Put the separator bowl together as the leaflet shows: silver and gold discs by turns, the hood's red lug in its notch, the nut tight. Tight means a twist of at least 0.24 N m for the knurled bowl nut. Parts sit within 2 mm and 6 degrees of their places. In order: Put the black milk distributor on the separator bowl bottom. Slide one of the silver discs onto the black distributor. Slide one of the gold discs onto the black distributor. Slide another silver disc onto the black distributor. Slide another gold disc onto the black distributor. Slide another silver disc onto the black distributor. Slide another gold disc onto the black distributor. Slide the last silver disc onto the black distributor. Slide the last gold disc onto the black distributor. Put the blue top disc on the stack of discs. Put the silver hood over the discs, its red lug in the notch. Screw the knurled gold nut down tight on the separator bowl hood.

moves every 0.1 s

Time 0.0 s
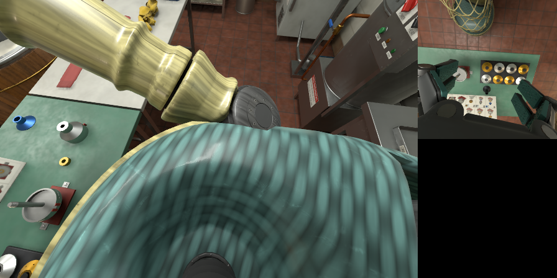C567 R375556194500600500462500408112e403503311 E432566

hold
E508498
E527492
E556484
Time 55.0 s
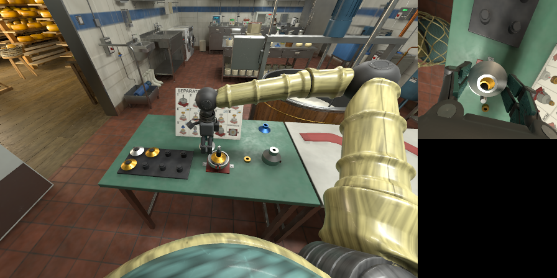C543 R497624372499600500509500600073e611546354 E484542

R545499502e540512477
R530507502
R514511501
R503509500
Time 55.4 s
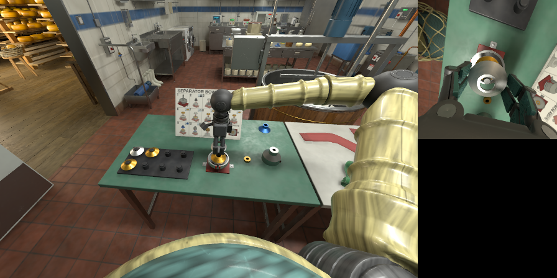C543 R508628372500600500509500600073e623550346 E484542

hold
hold
hold
R500500500
hold
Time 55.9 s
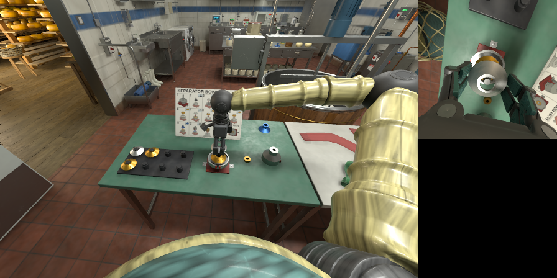C543 R508628372500600500509500600073e623550347 E484542

hold
R499507500
R500515500
R501521500
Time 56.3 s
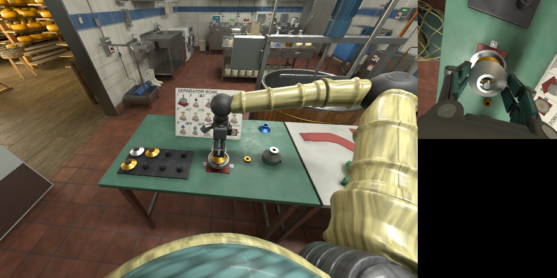C543 R508633372500600500509500600073e623551347 E484542

R501522500
R500521499
R500518499
R499516500
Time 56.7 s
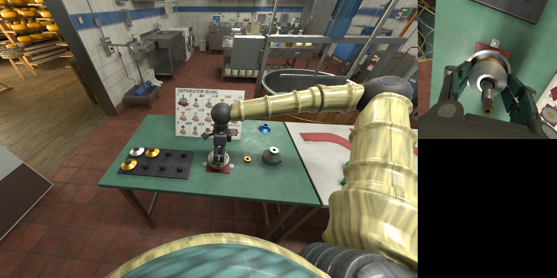C543 R508642372500600500509500600073e622555349 E484542

R499514500500500500511
R500509499
hold
hold
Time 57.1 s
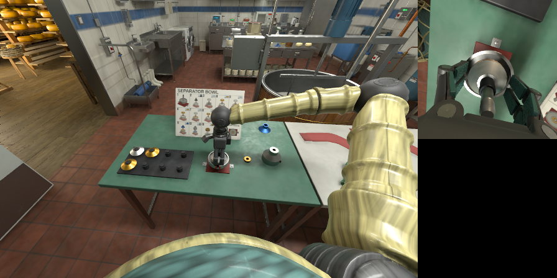C543 R508645372500600500509500600084e622556349 E484542

R499499500
hold
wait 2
R500491500e503499498
R499482500e503496497
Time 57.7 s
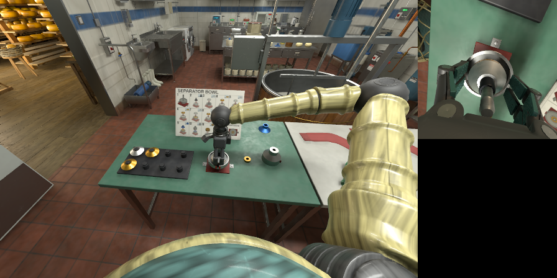C543 R508643372500600500509500600084e622556349 E484542

R497478500e501493498
R494479501
R482487503
R469495506
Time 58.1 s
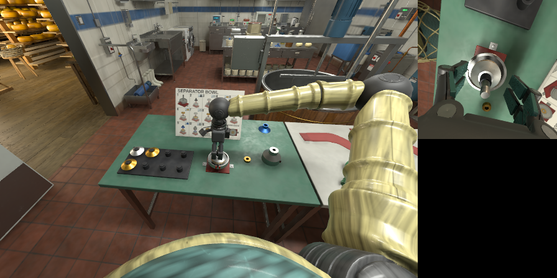C543 R504635373500600500509500600084e619552350 E484542

R457501509
R449504510
R447505510e450498525
R447505511e449502523
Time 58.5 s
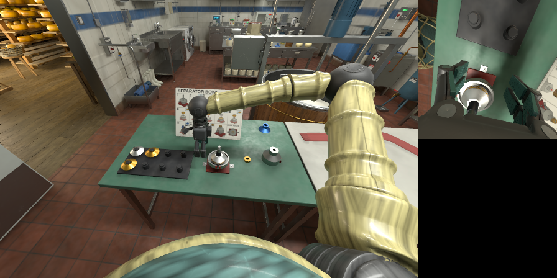C543 R487636377500600500509500600084e599550361 E484542

R447505511e449502520
R447505510e449502517
R447506510e450505515
R447505511
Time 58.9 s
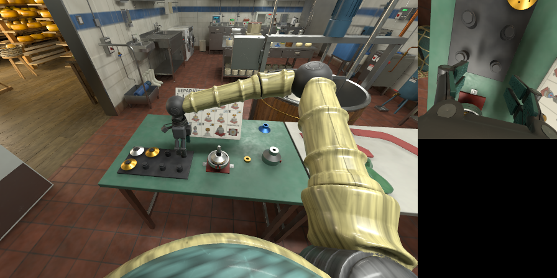C543 R460638383501600499509501600084e575551370 E484542

R447505511
R448505511
R448506511
R448506511
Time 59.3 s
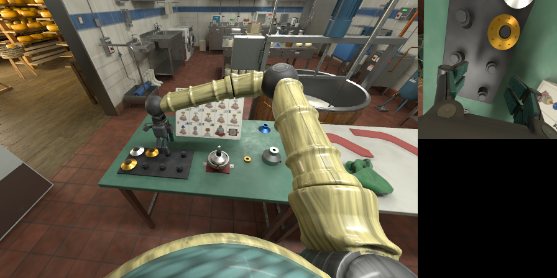C543 R437641388501600499509501600084e552553373 E484542

R448506511
R452507510
R467511507
R483512504
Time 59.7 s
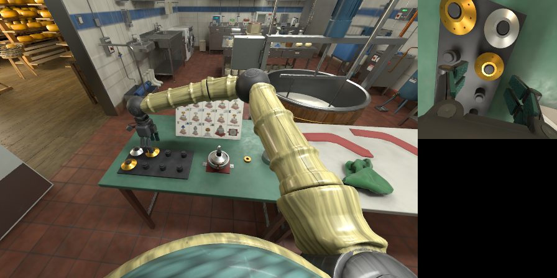C543 R418644392501600499509501600084e532558373 E484542

R494508502
hold
R499500500
hold
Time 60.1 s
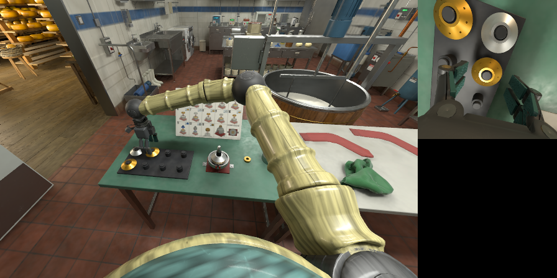C543 R416646392500600500509500600084e530559373 E484542

R501500500
hold
hold
hold
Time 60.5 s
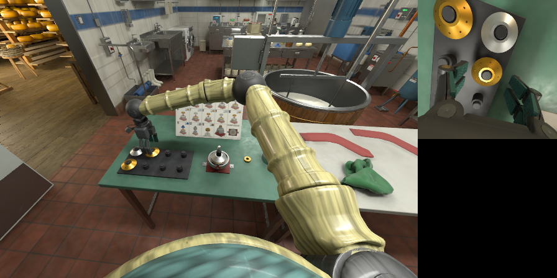C543 R416646392500600500509500600084e530559373 E484542

R500507499
R500514499
R501520499e500514502
R501520500
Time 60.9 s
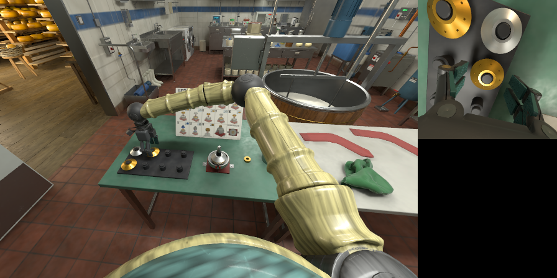C543 R416651392500600500509500600084e530562374 E484542

R500515499
R500507499500500500484
hold
R500499500
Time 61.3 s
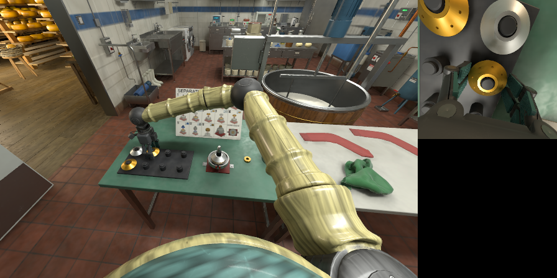C543 R416656392500600500509500600074e530565374 E484542

hold
hold
R500500500501500500492
hold
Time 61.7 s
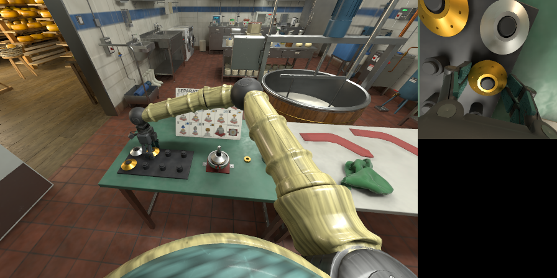C543 R416656392500600500509500600073e530565374 E484542

hold
R500492500
R502484499
R511479497
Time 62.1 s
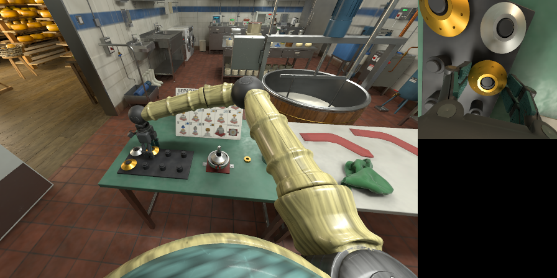C543 R417653392500600501509499600073e531563374 E484542

R523478495499500500500
R535480493
R544483491
R547485490
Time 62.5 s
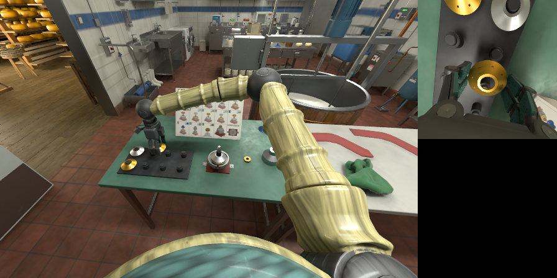C543 R431644389499600501509499600073e546556374 E484542

R547484490
R548485490
R549485490e550492492
R549485490
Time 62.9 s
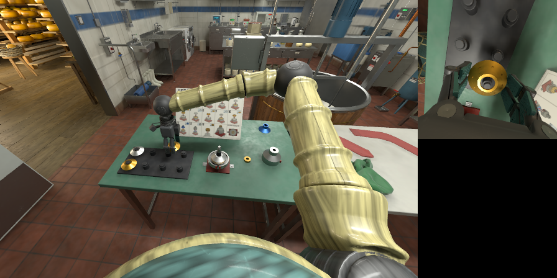C543 R452638384499600500509500600073e568551371 E484542

R548485491
R548485490
R548484490
R548484490
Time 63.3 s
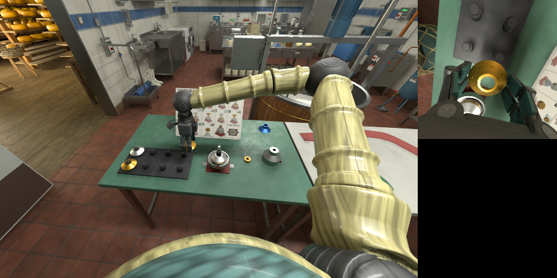C543 R473631380499600500509500600073e589547364 E484542

R548485490e548499480
R548487490e548502478
R549488490e548502475
R547493490e544505475
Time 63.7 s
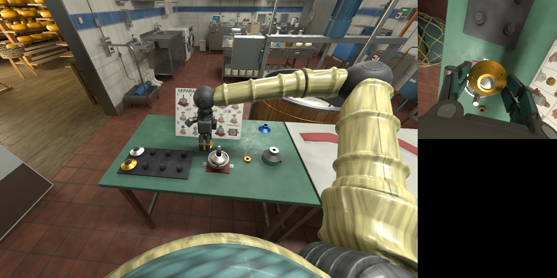C543 R494625375499600500509500600073e611547354 E484542

R543499491
R529507494
R514511497
R504508499
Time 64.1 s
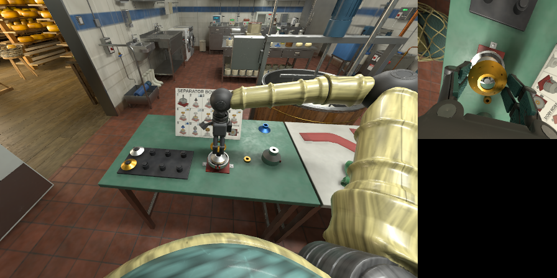C543 R507627372499600500509500600073e623550347 E484542

hold
hold
R500500500
hold
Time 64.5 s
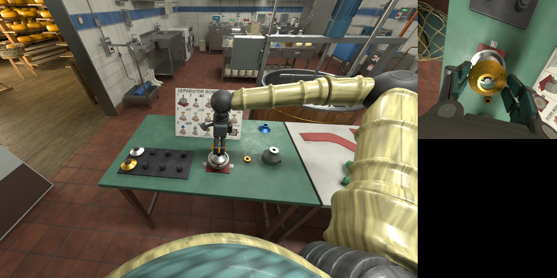C543 R508628372500600500509500600073e623550347 E484542

hold
hold
R499506499
R500514499
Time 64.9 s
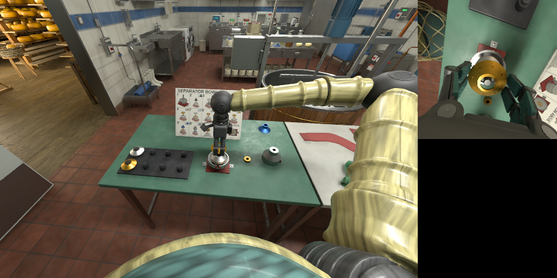C543 R508630372500600500509500600073e623551347 E484542

R501520500
R501522500
R500520500
R500516499501500500500
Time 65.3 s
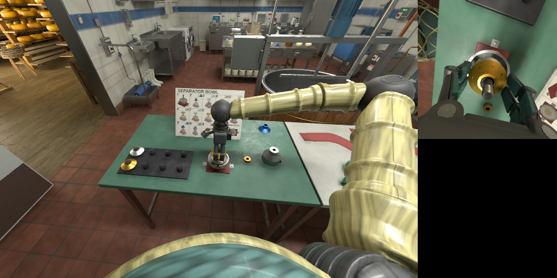C543 R508639372500600500509500600073e622554348 E484542

R500514499
R500513500500500500511e501509502
R500508500
hold
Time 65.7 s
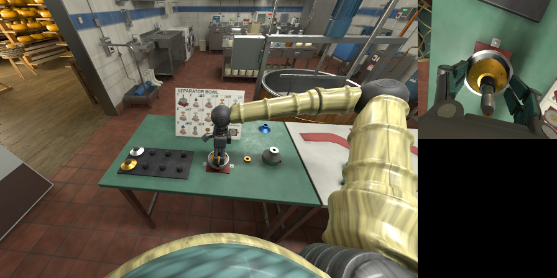C543 R508644372500600500509500600085e622557349 E484542

hold
hold
R499500500
hold
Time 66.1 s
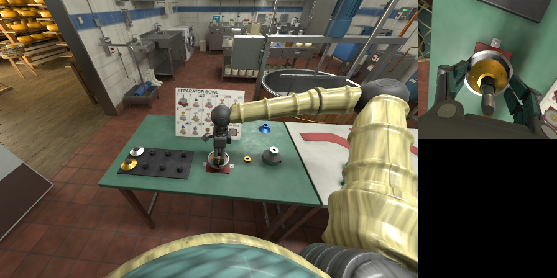C543 R508644372500600500509500600085e622557349 E484542

hold
hold
R500492500
R498484500
R491480501
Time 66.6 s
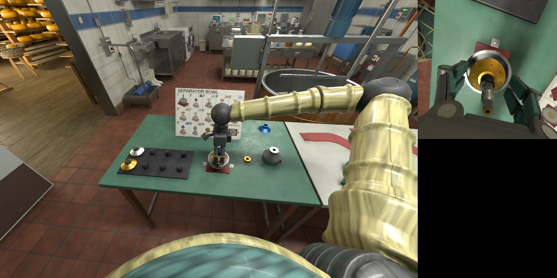C543 R508640372500600500509500600085e622555349 E484542

R481482503
R469489505
R460497507
R454502508e457497524
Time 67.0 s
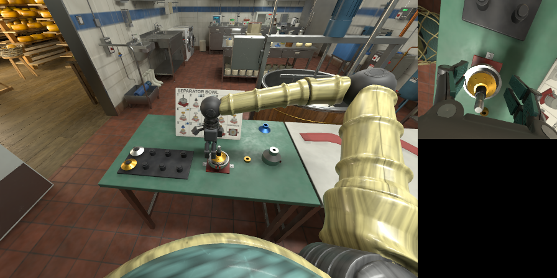C543 R496635375500600500509500600085e611551355 E484542

R451503509e454500524
R450504509
R450504509
R450504508
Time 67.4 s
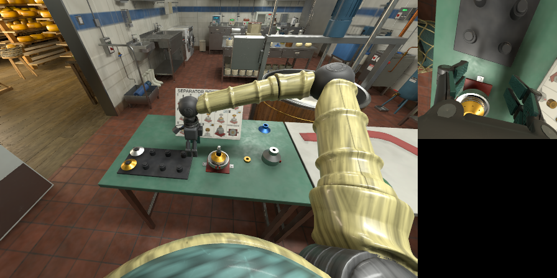C543 R474637379501600500509500600085e589550365 E484542

R450504509
R450504509
R450504509e453507511
R450503509
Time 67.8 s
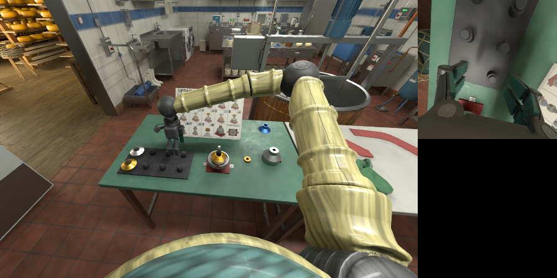C543 R452639383501600499509500600085e567551371 E484542

R451504509
R450504509
R450504509
R450503509
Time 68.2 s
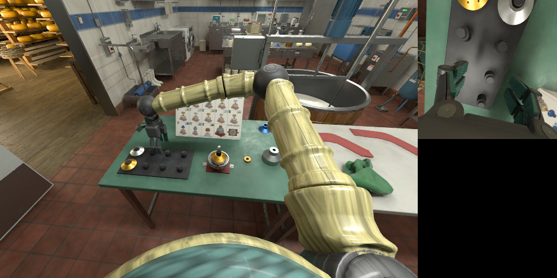C543 R430640387501600499509501600085e545554374 E484542

R451503509
R451504509
R451504509
R452505509
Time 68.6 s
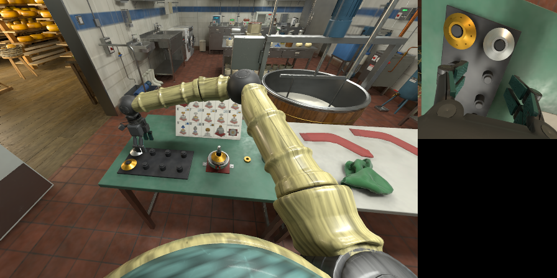C543 R408642391501600499509501600085e523558372 E484542

R456507509
R470510506
R485511503
R495507502
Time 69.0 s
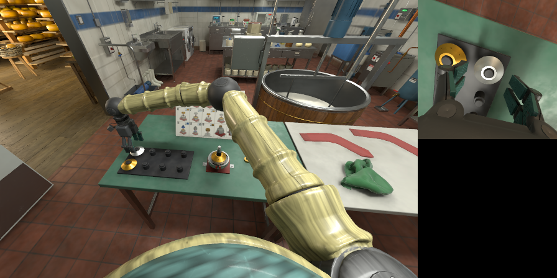C543 R394646394501600500509500600085e508563369 E484542

R499502501
hold
hold
hold
hold
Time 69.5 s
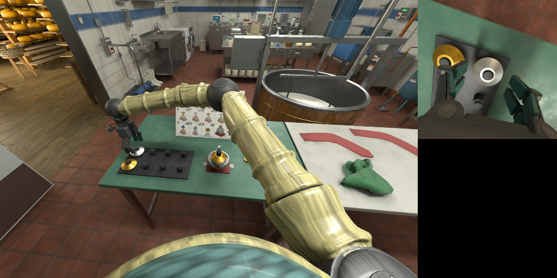C543 R394646394500600500509500600085e508563369 E484542

hold
R501500500
hold
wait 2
R500507500
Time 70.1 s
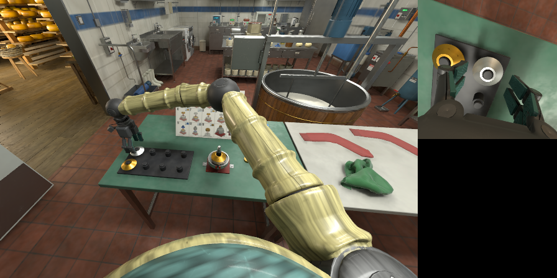C543 R394646394500600500509500600085e508563369 E484542

R500515501
R500521501
R500521500
R500515499
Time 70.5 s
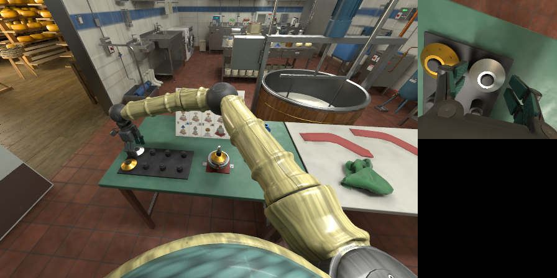C543 R394653395500600500509500600085e507568370 E484542

R500506500500500500484
R500501500
hold
hold
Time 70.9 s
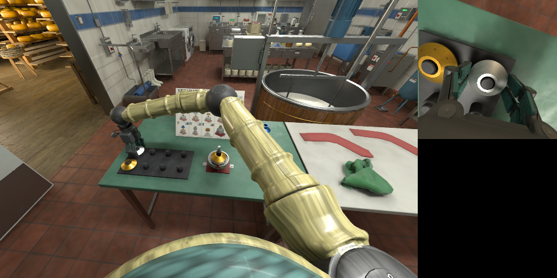C543 R394656395500600500509500600074e507569370 E484542

R500492500e503498500
R501484499500500501492e507493501
R511479498e515489504
R523479496
